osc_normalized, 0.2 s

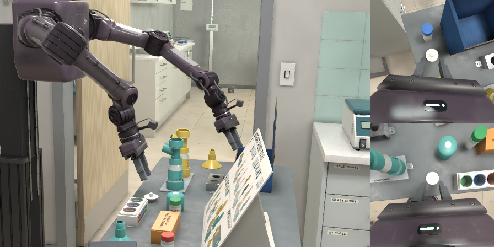R 426 -207 947, 38 0 -93, -1 -100 0, 34. L 683 239 945, 48 -19 -85, -36 -93 0, 34. Base. Camera 809 -1736 1471, -16 96 -22, 98 17 3

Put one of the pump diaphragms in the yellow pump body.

[-0.002, 0.002, 0.001, 0.000, 0.000, 0.000, 0.38, 0.044, -0.013, -0.078, 0.003, 0.006, 0.000, 0.38, 0.000, 0.000, 0.000]
